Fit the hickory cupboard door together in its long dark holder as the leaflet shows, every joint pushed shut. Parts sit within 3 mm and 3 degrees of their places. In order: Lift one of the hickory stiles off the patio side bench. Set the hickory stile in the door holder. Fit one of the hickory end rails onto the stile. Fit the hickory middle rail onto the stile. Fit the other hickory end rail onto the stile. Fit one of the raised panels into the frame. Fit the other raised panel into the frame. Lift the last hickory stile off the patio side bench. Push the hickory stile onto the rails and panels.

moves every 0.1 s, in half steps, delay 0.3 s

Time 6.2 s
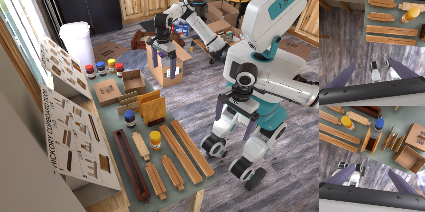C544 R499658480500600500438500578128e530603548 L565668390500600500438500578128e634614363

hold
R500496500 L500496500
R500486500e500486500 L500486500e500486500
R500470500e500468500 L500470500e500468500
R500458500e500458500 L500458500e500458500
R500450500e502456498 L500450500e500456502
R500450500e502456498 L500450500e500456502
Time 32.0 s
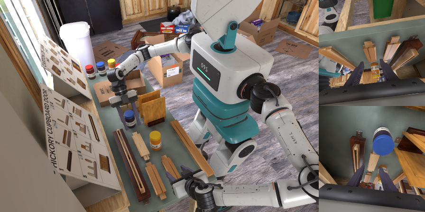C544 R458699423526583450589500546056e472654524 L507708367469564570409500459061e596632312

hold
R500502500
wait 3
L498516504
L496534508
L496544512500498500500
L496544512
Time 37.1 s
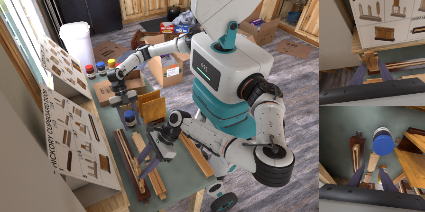C544 R458699423526583450589500546056e472654524 L472681352442577474459500591045e562613316

hold
L498502500498500502500
L498506498
L500510498500500502500
L500510500
L500510500
L500510500
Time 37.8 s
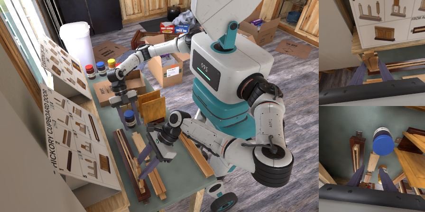C544 R458699423526583450589500546056e472654524 L471682351441576473459500591045e561614316

L500510500
L500510500
L500510500
L500510500
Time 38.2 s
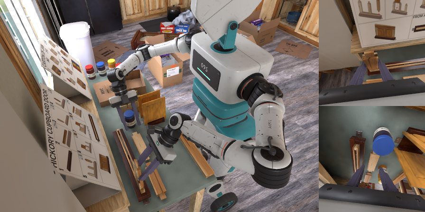C544 R458699423526583450589500546056e472654524 L471684351441576473459500591045e561615316

L500508500
L500508500
L500510500
L500510500
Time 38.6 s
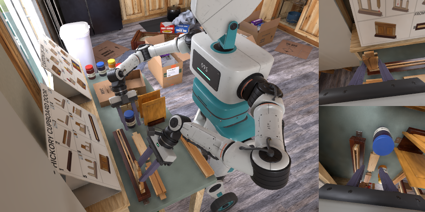C544 R458699423526583450589500546056e472654524 L471687351441576473459500591045e561616316

hold
hold
L500500500
hold
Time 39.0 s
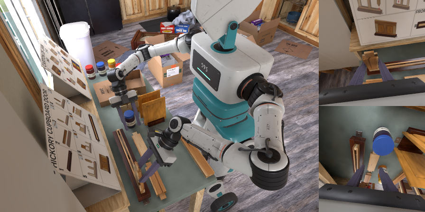C544 R459699423525583450589500546056e472654524 L471688351440576473459500591045e560617316

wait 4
L502502500500500500517
hold
hold
hold
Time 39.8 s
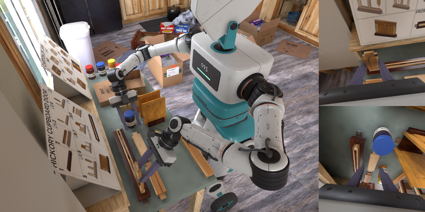C544 R458699423526583450589500546056e472654524 L471688351441576473459500591045e561617316

hold
hold
L498500500
hold
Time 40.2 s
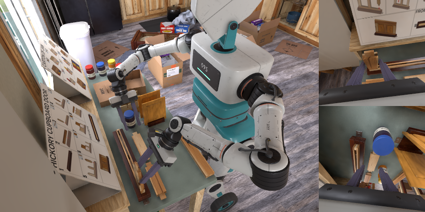C544 R458699423526583450589500546056e472654524 L472688351441576473459500591062e561617316

hold
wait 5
L512482506
L528464513500500500493
L544452519506492496500
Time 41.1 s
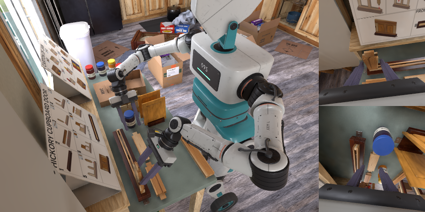C544 R458699423526583450589500546056e472654524 L471688351441576473459500591062e561617316

L554454521516484492500
L548470519524476490500
L538490515532468487500
L532502513534464485500
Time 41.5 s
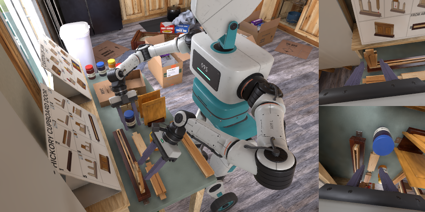C544 R458699423526583450589500546056e472654524 L480679355444579474454496589055e565613315

L530504513534464485500
L530504513534464485500
L530502513534464487500
L528502513534464487500e520500494
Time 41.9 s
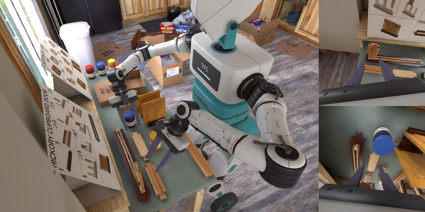C544 R458699423526583450589500546056e472654524 L487678358456588481435483574055e567612315

L528504515536466485500
L526504513536466485500
L522508510534466487500
L516516510534464487500
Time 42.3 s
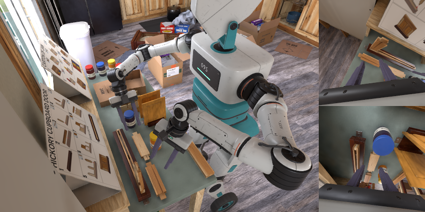C544 R458699423526583450589500546056e472654524 L493679361469595495416475548055e571613314

L512522508534464487500
L502532502534466487500
L494544498534466487500
L482560494534466485500
